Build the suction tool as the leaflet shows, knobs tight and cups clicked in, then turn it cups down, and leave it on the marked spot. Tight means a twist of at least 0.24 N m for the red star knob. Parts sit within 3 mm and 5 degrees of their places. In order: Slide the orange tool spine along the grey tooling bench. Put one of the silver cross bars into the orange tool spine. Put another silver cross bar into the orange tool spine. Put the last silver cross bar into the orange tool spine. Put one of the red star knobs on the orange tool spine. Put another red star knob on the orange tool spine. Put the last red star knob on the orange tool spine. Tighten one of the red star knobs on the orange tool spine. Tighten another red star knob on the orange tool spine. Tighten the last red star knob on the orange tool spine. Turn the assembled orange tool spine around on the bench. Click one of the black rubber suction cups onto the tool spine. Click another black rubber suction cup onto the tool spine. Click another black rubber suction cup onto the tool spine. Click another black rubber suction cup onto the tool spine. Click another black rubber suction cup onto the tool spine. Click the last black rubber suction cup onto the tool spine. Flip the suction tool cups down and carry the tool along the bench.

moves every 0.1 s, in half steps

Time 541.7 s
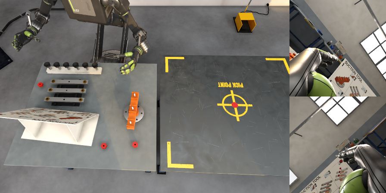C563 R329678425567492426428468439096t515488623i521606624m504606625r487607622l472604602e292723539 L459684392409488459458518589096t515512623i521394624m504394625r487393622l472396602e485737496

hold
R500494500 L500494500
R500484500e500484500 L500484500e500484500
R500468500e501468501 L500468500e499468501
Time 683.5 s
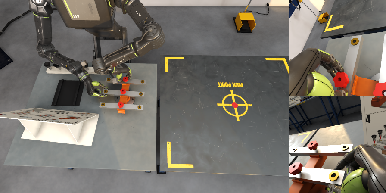C563 R438722368585553495494500400014t517526624i517565625m506545563r490543556l478542551e335707437 L465717387500600501420501440031t515476624i525429626m506432625r490458557l478459552e507640393

L497498500499442501500t500511500i499488499m500487499r500502503l501500502
L499500501499410501500t500508500i499490499m500487499r500503504l501501505e530510518
L501500501499398501500i500496500m500493501r500501506
L500498503500396503500i500501500m500499501l500501502
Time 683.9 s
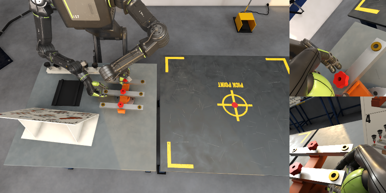C563 R438722368585553495494500400014t517526624i517565625m506545563r490543556l478542551e335707437 L465717387500600500474500404051t515485624i524419625m506419625r490461563l479460556e512642397

L500498503500396503500m500502501r500499503l500500502e550508538
L500496500499398501500
L500496500499398501500r500500502l500500502e560498553
L500498503500398503500l500500502
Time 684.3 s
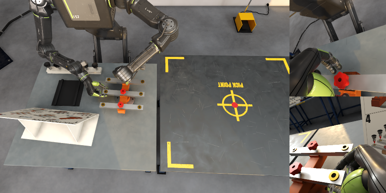C563 R438722368584553495494500400014t516526624i517565625m506545563r490543556l478542551e335707437 L465717387500600500549500413050t515485624i524421625m506421625r490460565l478461558e524643407

L500498503500398503500r500500501
L500496503499396501500e557496576
L500498503499398501500
L499498501499400501500t500499500m500501500
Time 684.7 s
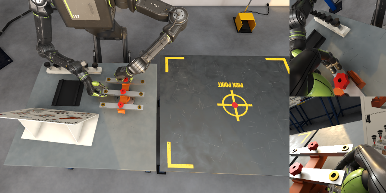C563 R438722368585553495494500400014t516526624i517565625m506545563r490543556l478542551e335706437 L465717387501600500596499472050t515485624i524421625m506421625r490460566l478460559e537643422

L499500501499408501500t501493500i500503500m500504499r500499499l501500499e536488566
L500498503499416501500t500499500i500501500m500501500r500499500l501500500
L499498504499426501500t500494500i500503500m500503500r500500499
L497498503499432501500i500505500m500504500r500500501
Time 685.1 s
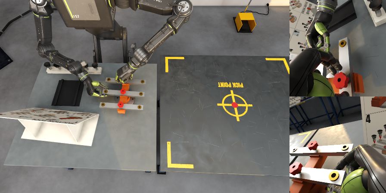C563 R438722368585553495494500400014t516526624i517565625m506545563r490543556l478542551e335706437 L465717387500600500594500533042t515481624i524423625m506424625r490460565l479460559e543641435

L497498503499438501500m500505500
L497496503499448501500t500497500i500505500m500505500
L497496503500462500500t500497500i500504500m500504500
L497498503500480500500i500504500m500505500
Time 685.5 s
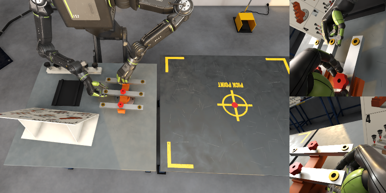C563 R438722368585553495494500400014t516526624i517565625m506545563r490543556l478542551e335706437 L465717387500600500578500563032t515477624i524430625m506430625r490460566l479460559e544642439

L497498500500498500500t500497500i500504500m500505500
L499498501500516500500t500501500i500504500m500505500
L499498501500540500500i500504500m500505500
L499498501499556499500i500502500m500499500
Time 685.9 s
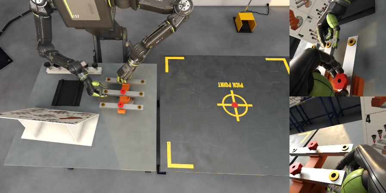C563 R438722368585553495494500400014t516526624i517565625m506545563r490543556l478542551e335706437 L465717387500600500589500546029t515478624i524433626m506435626r490460566l479460559e544641438

L499498501500562497500t500492499i499503499m500503499r500500499
L497498503501570499500t501484497i499507498m500506497r500500497l500500497
L497498503500576500500t501482496i499509498m500508497
L497498503500584500500t501488497i499507498m500506498r500500497
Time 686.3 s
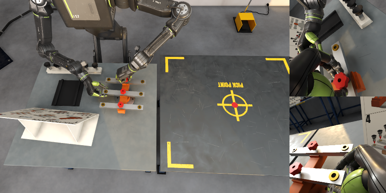C563 R438722368584553495494500400014t516526624i517565625m506545563r490543556l478542551e335706437 L465717387500600500600500495025t515474624i524432625m506435625r490460564l479460557e541642430

L496496504500594500500t501487497i499508498m500507498r500500497l501500498
L496498504500602500500r500500497l501499498
L497498503500604500500r500500497l500499498
L497498503500604497500t501486496i499508498r500500497l500500498e440500421
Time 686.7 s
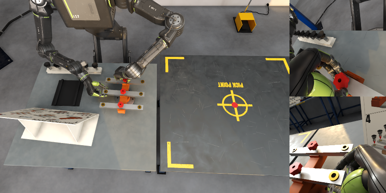C563 R438722368585553495494500400014t516526624i517565625m506545563r490543556l478542551e335706437 L465717387499600500569501427025t516474624i524433625m506436625r490460560l479460554e532645416

L497498503500604497500t500487497m500506498l500500498
L497496503499604499500t500485496i499509498m500507497r500499497l500500498
L497498503499604499500t500483495i499510497l500499498e436494442
L497498503500604497500t500481494i498511497m500508496e439480448
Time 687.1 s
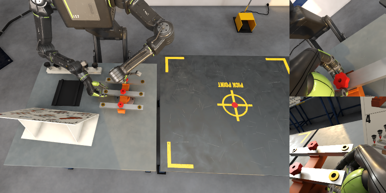C563 R438722368585553495494500400014t516526624i517565625m506545563r490543556l478542551e335707437 L465717387499600501497500400025t516474624i524433625m506436625r490459557l479459552e519644402

L497498500499604499500r499499499l500499499
L497498500499604499500t500481495
L497498500497604497500t500482495m499509497r500499499e459486473
L497498500497584497500
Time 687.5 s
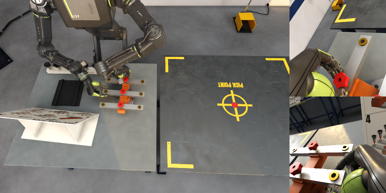C563 R438722368585553495494500400014t516526624i517565625m506545563r490543556l478542551e335706437 L465717387500600501428501430025t516473624i524432626m506435625r490458556l478458551e509641394

L497498500497544500500
hold
hold
L496498499497504500500t499486496i499510497m500508497r499499500
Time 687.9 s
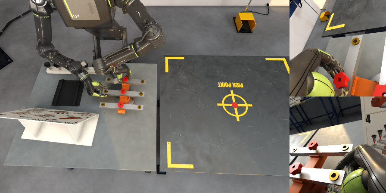C563 R438722368585553495494500400014t516526624i517565625m506545563r490543556l478542551e335706438 L465717387500600501421501439025t516473624i524432626m505435625r490458556l478458551e507640393

L496498499497506500500t500495499i500504499m500503499r500499500
L496498499497500500500t500501500i500499500m500499500r500501500
L496498499499486501500t500503500i500497500m500497500r500501500
L497498500499452501500t500505500i499496500m500496500
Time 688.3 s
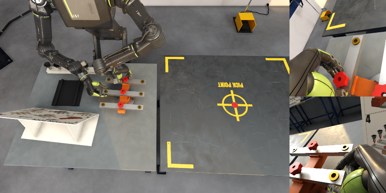C563 R438722368585553495494500400014t516526624i517565625m506545563r490543556l478542551e335706438 L465717387500600501425501434030t516475624i524428626m505432625r490458556l478458551e507641393

L499498501499416501500t500511500i499490499m500488499r500501502l500501503e528506517
L500498500499398501500i499490499m501488499r500501506
L500498500499396501500t499506500i500495500m501492500r500500505l501502506
L501498501500398500500r500500503e553504538
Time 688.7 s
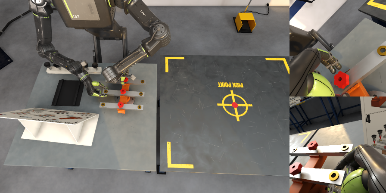C563 R438722368585553495494500400014t516526624i517565625m506545563r490543556l478542551e335706437 L465717387500600500490500401050t515485624i523420625m506420625r490459561l479460556e515643398

L501498501500398500500m500501501r500500502l500500503
L501498501499398501500i500501500r500500502l500500502
L500496503499398501500r500500502l500500502e561498561
L500498503500398503500r500500502
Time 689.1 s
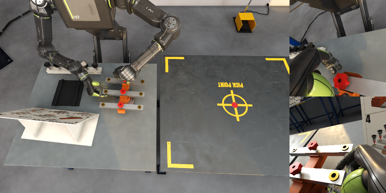C563 R438722368584553495494500400014t516526624i517565625m506545563r490543556l478542551e335707437 L465717387501600500562500422049t515485624i523421625m506421626r490459564l478461559e527643409

L500498500499398501500r500500502
L501498501499398501500e554494579
L500498503499398501500m500501500r500500501
L499498501499406501500t500494500i500503500m500503499
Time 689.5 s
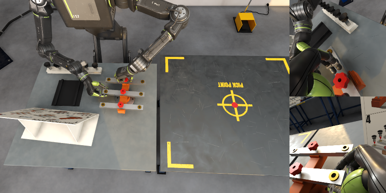C563 R438722368585553495494500400014t516526624i517565625m506545563r490543556l478542551e335706437 L465717387500600501599500487049t515485624i523421625m506422626r490459565l479461559e538642425

L499500504499414501500t500497501m500503500
L499498504497422500500t500495500m500503499
L497496503497432500500t500497500i500504500m500504500
L497498503499438501500t500496500i500505500m500505500
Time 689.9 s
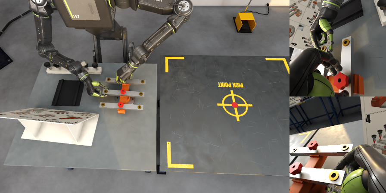C563 R438722368585553495494500400014t516526624i517565625m506545563r490543556l478542551e335706437 L465717387501600500591500542039t515479624i523425625m506426625r490459566l479461559e543641436

L497498503500444503500t500496500i500505500
L497498503500460500500t500496500i500505500m500504500
L499496501500478500500t500496500i500505500m500505500
L497498500500494500500t500496500i500505500
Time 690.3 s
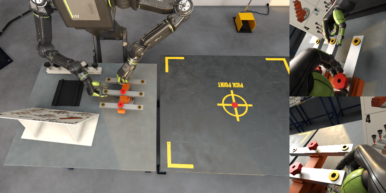C563 R438722368585553495494500400014t516526624i517565625m506545563r490543556l478542551e335706437 L465717387500600500577500563029t515476625i523432625m506432625r490459566l479461559e544642439

L499498501500512500500t500501500i500505500m500505500
L499498501500536500500i501500500m500505500
L499498501499552499500t500497499i500502499m500501499
L497498503499560499500t501488498i499505499m500502499r500500499l500500499
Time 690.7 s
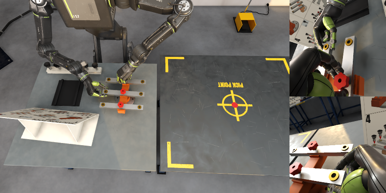C563 R438722368585553495494500400014t516526624i517565625m506545563r490543556l478542551e335706437 L465717387500600500590500544028t515477624i524432626m506435625r490459566l479461559e544641437

L499498504501568499500t501483496i499508498m500505497r500500497l501500497
L496498504500576500500t501486497
L494498503500582500500i499509498m500507498r500500497
L496496504500592500500t501487497i499509498r500500497l500500498
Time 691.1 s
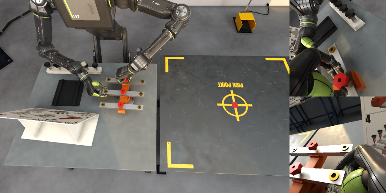C563 R438722368584553495494500400014t516526624i517565625m506545563r490543556l478542551e335706437 L465717387500600500598500481025t515474624i524433626m506435625r490460562l479461556e540643428

L496496504500602500500t502486497l500500498e454504421
L496498504501604499500t502487497r500500497l500500498
L497498503500604497500m500505498r500500497l500499498
L499498504499604499500t501485496l500499498
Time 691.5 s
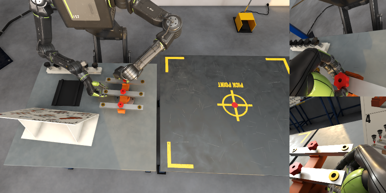C563 R438722368585553495494500400014t516526624i517565625m506545563r490543556l478542551e335707437 L465717387499600500556500417025t515474624i524433626m506436625r490460559l479460554e529644412

L499498504499604499500r500499498l500499498e439500437
L497498503500604497500t501486497l500499498e436490439
L499498501500604497500r499499499e436484445
L499498501499602499500t501485496m500505498r499499499l500499499
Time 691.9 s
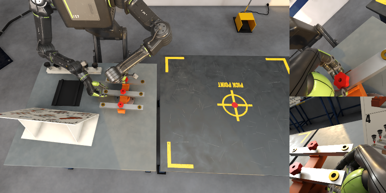C563 R438722368585553495494500400014t516526624i517565625m506545563r490543556l478542551e335707437 L465717387499600501481501402025t515474624i524433626m506436625r490459557l478459551e516643399

L499498501499602499500t501483495i498511497m500506497e450484465
L499498501499604499500t501481495i498512497m500508497r500499499
L499498499499592499500t501488497i498508498m500505498
L499498499499556499500t500498500i500502500m500501500
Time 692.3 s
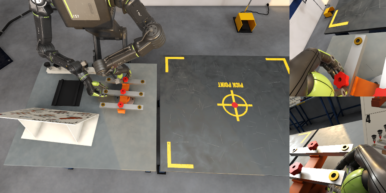C563 R438722368585553495494500400014t516526624i517565625m506545563r490543556l478542551e335706437 L465717387500600501422501437025t515473624i524432626m506435625r490458556l478458551e507640394

L499498499497520500500t500502500i500499500m500499500r500501501
L497498497497500500500t500504500i500497500m500497500
L497498497499480501500t500507500i500494500m500493500l500501501
L497500500499444501500t500511500i500489499m501486500r500501504
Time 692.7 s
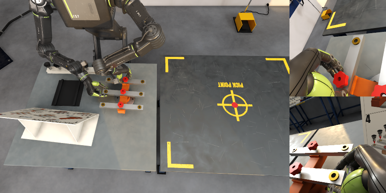C563 R438722368585553495494500400014t516526624i517565625m506545563r490543556l478542551e335706437 L465717387500600501426500432036t515479624i524427626m506429625r490459557l478459552e507640393

L500500503499410501500i499491499m501486499l501503503e530510518
L501498501499398501500t500505500i499496499m501493500l501502506
L500496500499396501500m500500501r500500505l500500504e547508532
L500498503501396501500i500501500m500503500l500500503
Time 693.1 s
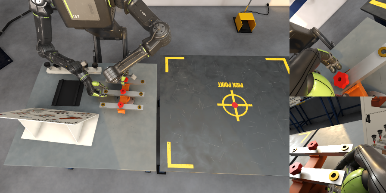C563 R438722368585553495494500400014t516526624i517565625m506545563r490543556l478542551e335707437 L465717387500600500493500400051t515486624i523421625m506420626r490460563l478460557e515642398

L500498503501398501500m500502500r500500504l500500502e554506545
L500498500499398501500
L500498500499398501500l501500502e561496561
L500498503499398501500
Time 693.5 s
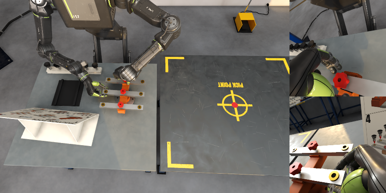C563 R438722368584553495494500400014t516526624i517565625m506545563r490543556l478542551e335707437 L465718387501600500565500424050t515486624i524421625m507421625r490460566l479461559e527643410

L500496503499398501500
L499496501497398503500e551490576
L499498501499400501500t500499500m500501500
L499498501499408501500t501493499i500503500m500503499r500500499l500500499
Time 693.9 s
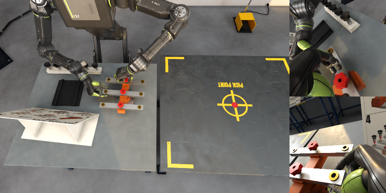C563 R438722368585553495494500400014t516526624i517565625m506545563r490543556l478542551e335706437 L465717387501600501600499490049t515485624i524421625m507422625r490460566l479461559e539641425

L500500503499416501500t500499500i500501500m500501500r500500501l500501500
L499498504499424501500t500494500i500503500m500503500r500500499l500500499
L499496504499432501500i500505500m500504500r500500501l500500501
L497496503499438501500m500505500
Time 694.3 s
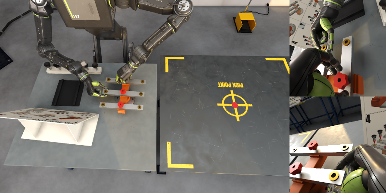C563 R438722368585553495494500400014t516526624i517565625m506545563r490543556l478542551e335706437 L465717387500600500590500544038t515479624i524426625m507426625r490460566l479461559e543641436

L497498503499448501500t500496500i500504500m500505500
L497498503500464500500t500496500i500504500m500504500
L497498500500480500500t500496500i500504500m500505500
L497498500500496500500t500501500i500504500m500505500
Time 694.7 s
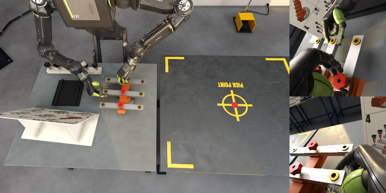C563 R438722368585553495494500400014t516526624i517565625m506545563r490543556l478542551e335706437 L465717387500600500577500563031t515477625i524431625m507431625r490460566l479461560e544642439

L499498501499516499500i500504500m500504500
L499498501499540499500i500504500m500505500
L499498501500556500500i500505500m500499500
L497498503500562500500t501492499i500503499m500502499r500500499l500500499
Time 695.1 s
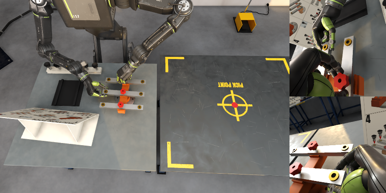C563 R438722368585553495494500400014t516526624i517565625m506545563r490543556l478542551e335706437 L465717387500600500593500536029t515478624i524433626m506434625r490460566l479461560e543641436

L499498504501570499500t501485497i499506498m500505498r500500497l501500497
L497496503500576500500t502479495i498509497m499509497
L496496501500584500500t501482495i498510497r500500497l501499497
L496496501500596500500t500484496m500509497r500500497l501500497e464504431
